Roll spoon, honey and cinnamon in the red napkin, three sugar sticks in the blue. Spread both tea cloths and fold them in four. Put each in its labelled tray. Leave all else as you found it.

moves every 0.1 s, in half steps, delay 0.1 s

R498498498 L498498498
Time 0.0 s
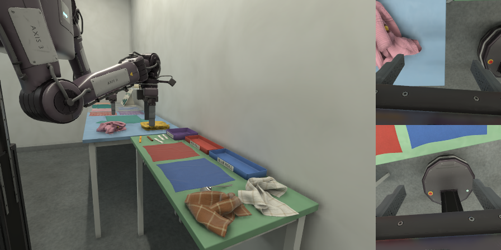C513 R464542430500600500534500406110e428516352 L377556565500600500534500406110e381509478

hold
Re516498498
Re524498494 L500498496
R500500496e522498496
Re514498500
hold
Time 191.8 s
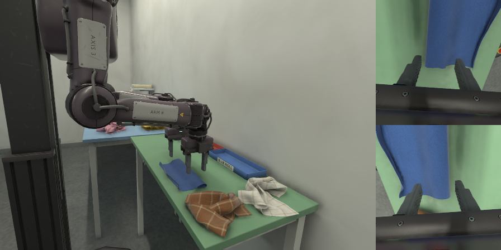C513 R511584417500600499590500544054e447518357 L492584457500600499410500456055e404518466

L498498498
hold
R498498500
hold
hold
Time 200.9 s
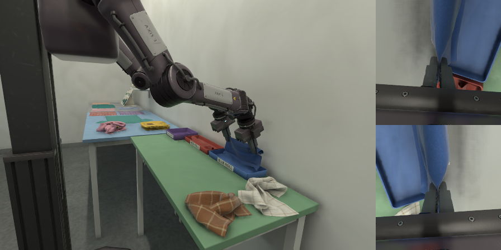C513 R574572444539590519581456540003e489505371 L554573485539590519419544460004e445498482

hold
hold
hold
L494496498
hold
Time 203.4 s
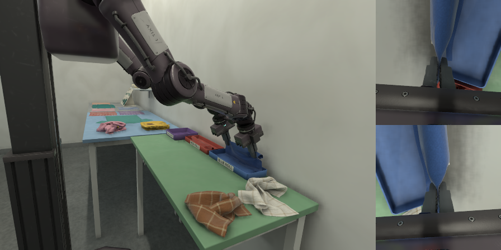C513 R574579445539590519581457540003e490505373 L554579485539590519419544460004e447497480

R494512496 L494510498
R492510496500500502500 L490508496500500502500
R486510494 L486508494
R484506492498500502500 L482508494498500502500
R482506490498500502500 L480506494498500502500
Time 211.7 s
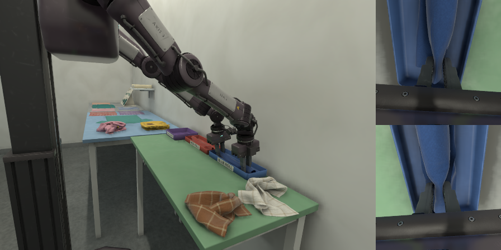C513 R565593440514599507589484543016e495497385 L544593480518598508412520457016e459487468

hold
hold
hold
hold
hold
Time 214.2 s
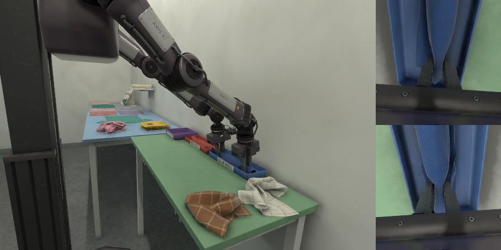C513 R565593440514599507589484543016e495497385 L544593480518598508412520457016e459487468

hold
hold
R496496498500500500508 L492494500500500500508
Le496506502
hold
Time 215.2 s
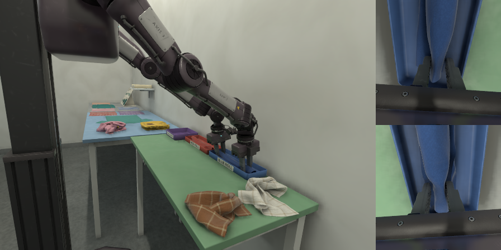C513 R565593440514599507589485543024e495497385 L544593480518598508412520457024e458488468

hold
hold
hold
hold
hold
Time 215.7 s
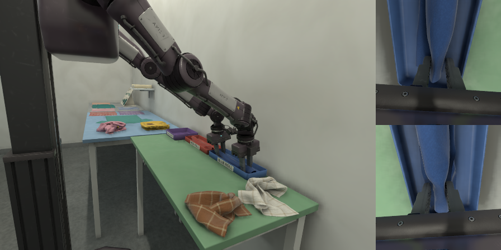C513 R565593440514599507589485544024e495497385 L544593480518598508412520457024e458488468

hold
hold
hold
hold
hold
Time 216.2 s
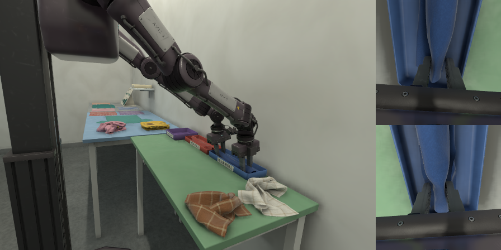C513 R565593440514599507589485544024e495497385 L544593480518598508412520457024e458488468

hold
hold
hold
hold
hold
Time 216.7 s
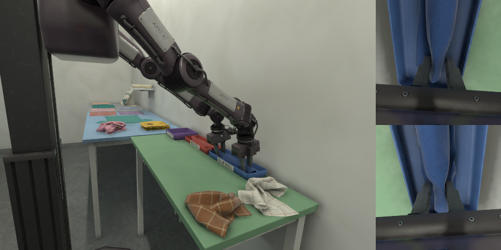C513 R565593440514599507589485544024e495497385 L544593480518598508412520457024e458488468

hold
hold
hold
hold
hold
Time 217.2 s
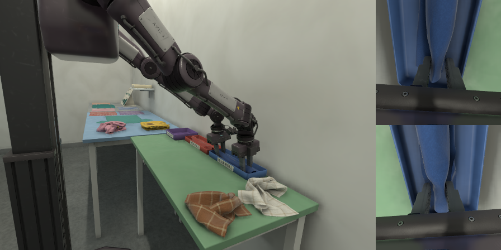C513 R565593440514599507589485544024e495497385 L544593480518598508412520457024e458488468

hold
hold
hold
hold
hold
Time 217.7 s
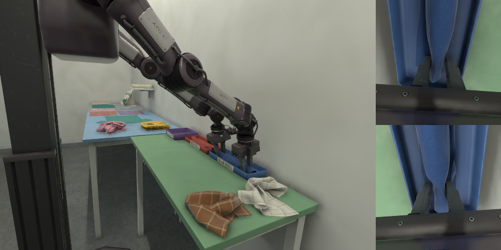C513 R565593440514599507589485544024e495497385 L544593480518598508412520457024e458488468

hold
hold
hold
hold
hold
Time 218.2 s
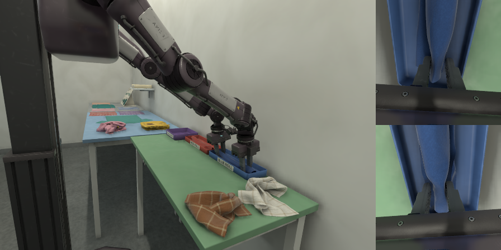C513 R565593440514599507589485544024e495497385 L544593480518598508412520457024e458488468

hold
hold
hold
hold
hold
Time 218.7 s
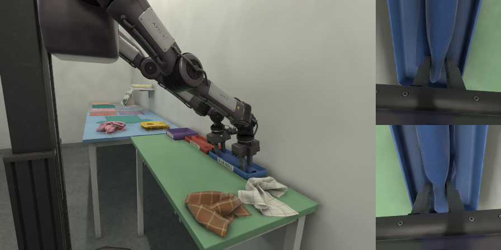C513 R565593440514599507589485544024e495497385 L544593480518598508412520457024e458488468

hold
hold
hold
hold
hold
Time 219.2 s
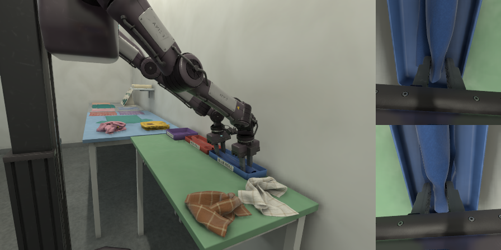C513 R565593440514599507589485544024e495497385 L544593480518598508412520457024e458488468

hold
hold
L492494500500500500503
R496494498 L492492502
R496490496 L494490502
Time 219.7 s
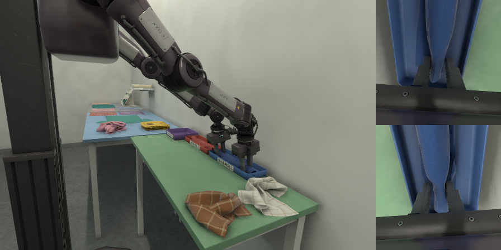C513 R565593440514599507589484544024e495497385 L544593480518598508412520457024e459487468

R496484496 L494484502
R496478496 L490476502
R494468494 L484468502
R492462494 L486462502500500502500
R494460492 L488460502
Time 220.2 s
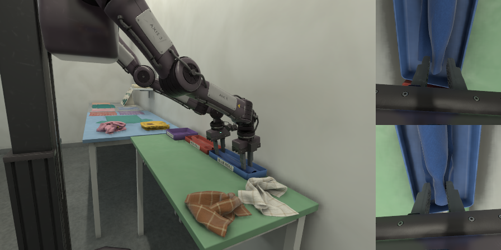C513 R565586439514599507589484544024e493501380 L543587481517598508412519457027e449498469

R494462490 L488464502
R492466486498504502500 L484470502498500502500
R488468482498508506500 L480472502496500504500
R486468476498510506500 L472474500496500506500
R482468468498510506500 L466474498498500506500
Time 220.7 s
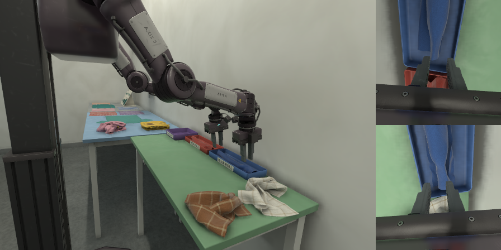C513 R563577435511599505591487539024e489505376 L538579481514599506411515456027e442504469

R480468460498508506500 L460474496498500506500
R478470456498508506500 L452476496498500506500
R476470450498508506500 L446480498496500506500
R474470446498510506500 L444480496496500506500
R470470442498510508500 L440480496498500506500
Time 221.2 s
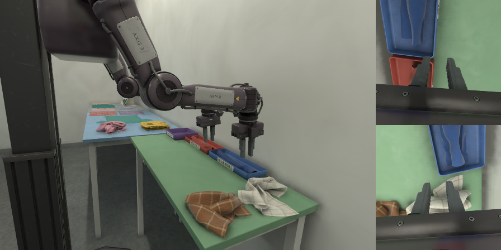C513 R557569421506600503595493531024e480510373 L525572480508600504411509456027e430511468

R472472442498508506500 L440482496498500506500
R482482464498504504500 L462490496
L486496500
hold
R500500500
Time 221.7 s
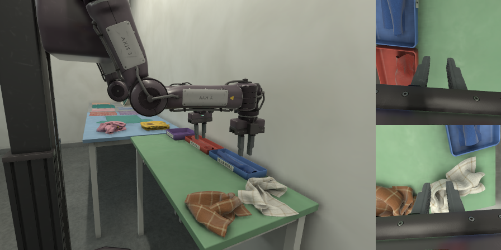C513 R554565413503600502596497528024e474512374 L517570480506600503410506456027e424514467

hold
hold
R496498502 L498498498
R496500502
hold
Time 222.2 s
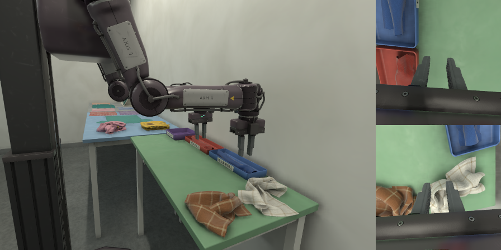C513 R554565414503600502596497528024e474513374 L517570479506600503410506456027e424514467

hold
L498498498
hold
B500497500
B500488500
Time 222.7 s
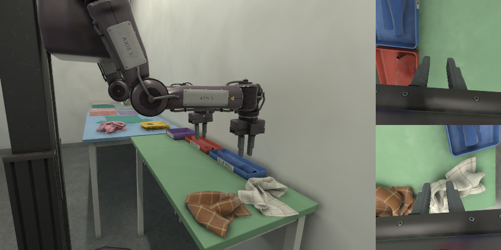C513 R554565413503600501596497528024e474513373 L518570479506600503410506456027e424514467

B500476500
R502500494 B500464500
B500455500
B500448500
B500445500
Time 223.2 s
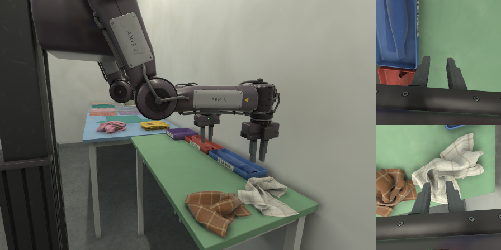C513 R563565395503600502596497528024e484513355 L527570460506600503410506456027e433514448

B500446500
B500450500
B500456500
B500465500
B500476500
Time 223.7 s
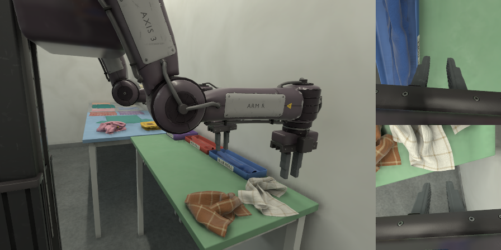C513 R575566371503600502596497528024e495513332 L539570436506600503410506456027e445514425

B500488500
hold
hold
hold
hold
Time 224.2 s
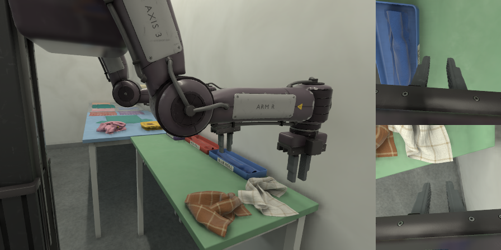C513 R576565370503600501596497528024e496513329 L539570435506600502410506456027e446514422

hold
hold
L498498500
hold
hold
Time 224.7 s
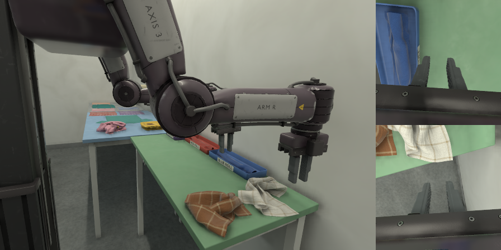C513 R576565369503600502596497528024e497513329 L540570434506600503410506456027e446514422

R492498498500500500503 L494498496
R472502490500496500500 L478498476
R448506482500494500500 L462500456500500502500
R436504478500494500500 L452500446498500502500
R434504478498492502504 L452498444498500502500
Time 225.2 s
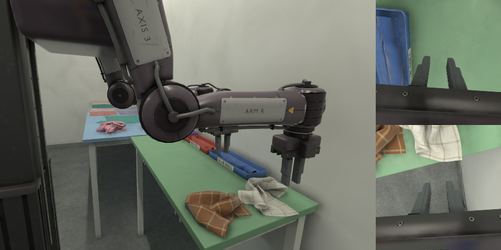C513 R567566365503600502595497531027e487516328 L533570426505600502410505456027e440516420

R436506482498492502500 L454500446498500504500
R438508482498492502500 L456502448498500504503
R438508480500494502500 L456502448
R438508478500494502500 L454500446500500502500
R436506480498492502500 L454500446498500502500
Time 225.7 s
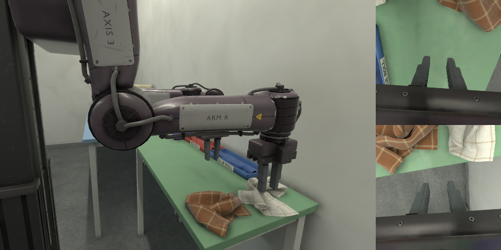C513 R550569360501600501593499538028e471518325 L521570411502600501410503456030e429518418

R436506480498492500500 L454500448498500504500
R436506480500492500500 L456500446
R442506480500494502500 L458500450498500502500
R464504488 L474500470
L490500490
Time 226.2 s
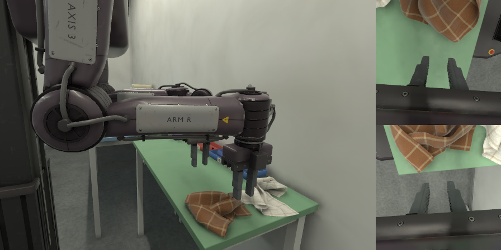C513 R535570355500600500590499543028e458517320 L511571398500600500410500456030e422518418

hold
hold
R498498500500498500500
hold
R500502506500508500500 L492498510
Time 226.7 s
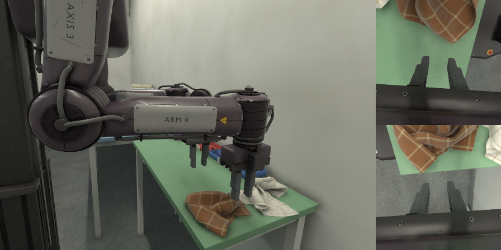C513 R535570355500600500590500544028e458517321 L511571398500600500410500456030e422518418

R508506516500522500500 L482498528
R514508524500532500500 L476500540
R514510528500534500500 L472500544
R514510528500534500497 L474500544
R514508526500534500500 L474500542
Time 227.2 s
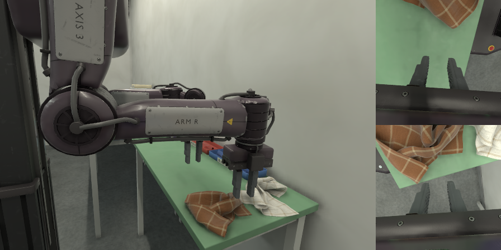C513 R539573361500600500598500518028e464518318 L505571408500600499410500456030e415518418

R514508524500534500500 L472500542
R516508526500532498496 L472498542
R516510526500532498497 L474498542
R514510526500534500500 L474500542
R514510526500534500500 L474500540
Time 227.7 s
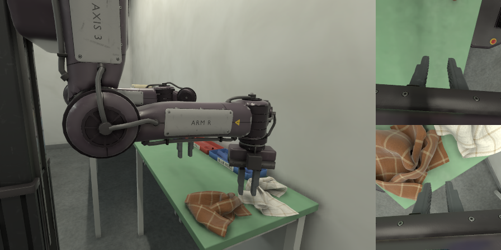C513 R543576368500600500599500485022e471518318 L498571420500600500410500456030e407517416

R514508526500534500500 L476498540
R510506520500526500500 L480498532
R504502508 L490500514
L496500502
hold
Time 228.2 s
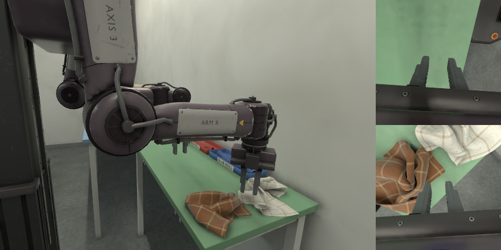C513 R546578373500600499595500467022e475518319 L494571427500600499410500456030e404516414

R498498500
hold
hold
R500500502 L502500500
hold
hold
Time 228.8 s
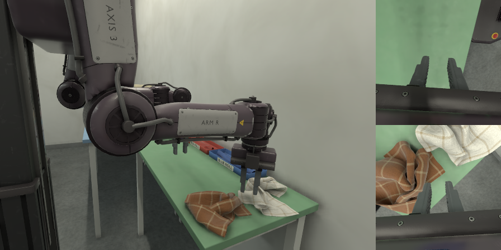C513 R546578373500600500595500468022e475518320 L495571427500600500410500456030e405516415

hold
R502514498500506500497
R506530498500512500500
R506536498502512498500
R506536498502512498500
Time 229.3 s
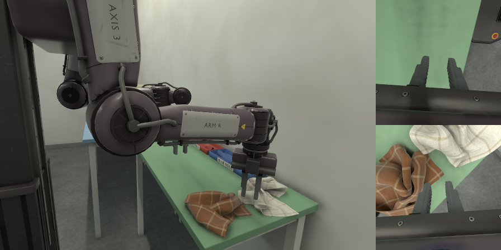C513 R547583373500600500592500461022e477518318 L495571427500600500410500456030e405516415

R506536496500512500500
R506534498500512500500
R504526500
R500518500
R498514498
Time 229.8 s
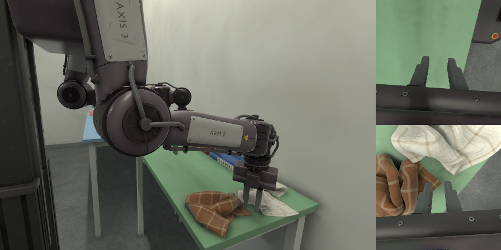C513 R549592373500600500589500454019e480518318 L495571427500600500410500456030e405516415

R496514498
R492508504
R488502506
R486500506
R486500506
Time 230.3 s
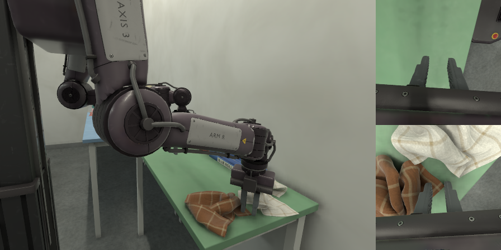C513 R547594373500600500589500454019e480518317 L495571427500600500410500456030e405516415

R490502504
R496506500
R498506500
R498504500
R498504500
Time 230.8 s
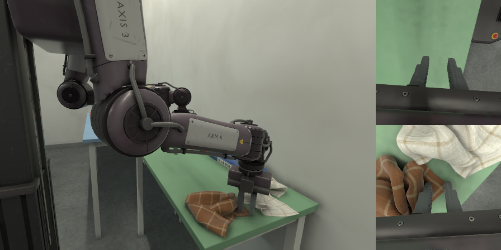C513 R546595374500600500589500454019e480518317 L494571427500600500410500456030e405516415

hold
hold
R498504500500500500496
hold
R496504500
hold
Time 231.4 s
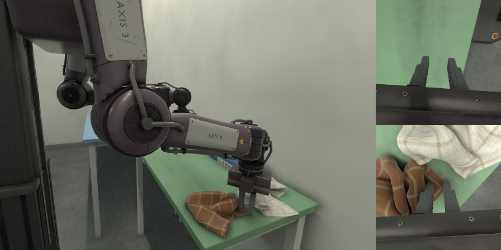C513 R546595374500600500589500454015e480518317 L495571427500600500410500456030e405516415

hold
hold
R496504500500500500496
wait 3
R496504500500500500497
hold
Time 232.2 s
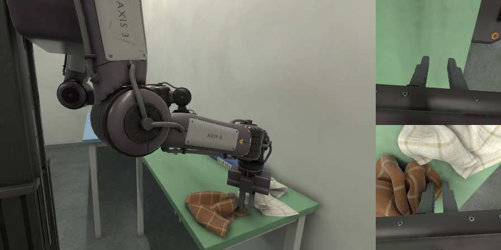C513 R545595374500600500589500455008e480518317 L495571427500600500410500456030e405516415

hold
hold
R496504500500500500497
R494504500
R496504498500502500507
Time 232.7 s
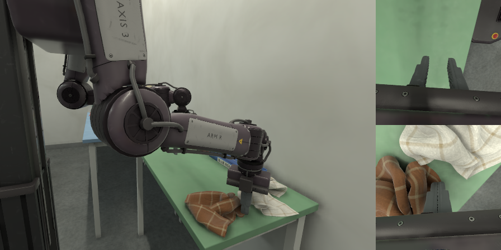C513 R545595375500600500589500455000e480518317 L494571427500600500410500456030e405516415

R496504498
R496504498500500500500
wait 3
R496504498500500500495
hold
hold
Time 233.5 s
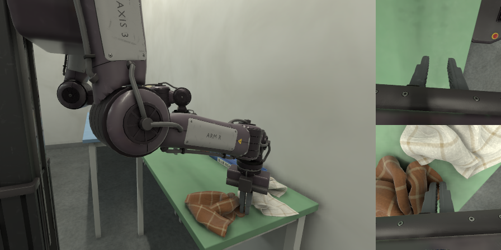C513 R545595375501600500589499454004e480518317 L494571427500600500410500456030e405516415

hold
hold
R496504498
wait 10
R500504494
R504504492
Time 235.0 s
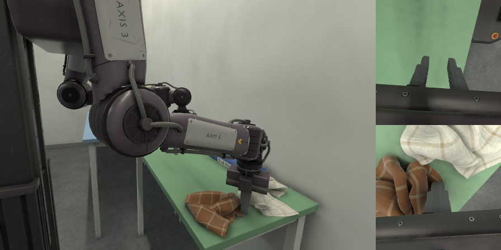C513 R545595375501600500589499454000e480518317 L494571427500600500410500456030e405516415

R506504488
R506504488
R506504488
R506504488
R506504486
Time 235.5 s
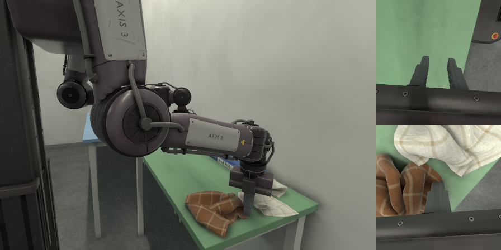C513 R547595372500600500589500454000e480518317 L494571427500600500410500456030e405516415

R508504486
R508504486
R506502488500500500510
R502492492500500500507
R500482494500500500510
